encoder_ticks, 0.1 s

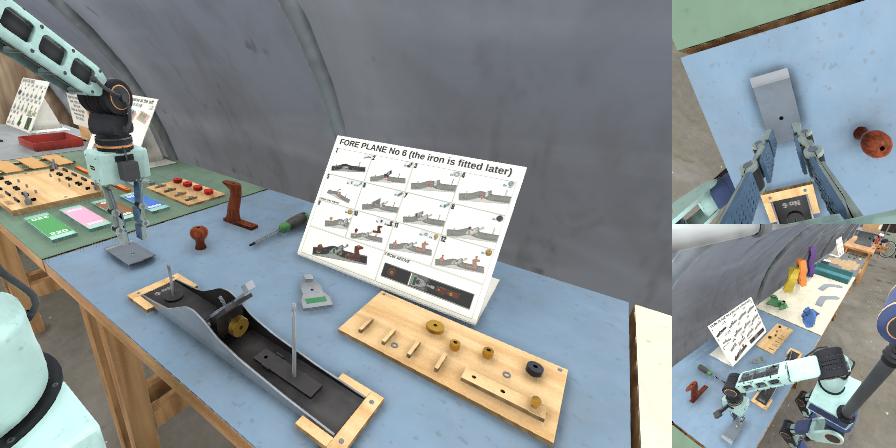R joints -83 43 -47 99 38 55 111, 358 390 70, -1 1 -100, 100 0 -1, 25. Torso joints 309. Base. Camera 43 -379 423, 74 53 -41, 59 -80 4
1105,2538,1519,3174,2482,2673,3312,25,309,0,0,2048

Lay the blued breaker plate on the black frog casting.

1110,2550,1529,3173,2491,2662,3310,65,309,0,0,2048
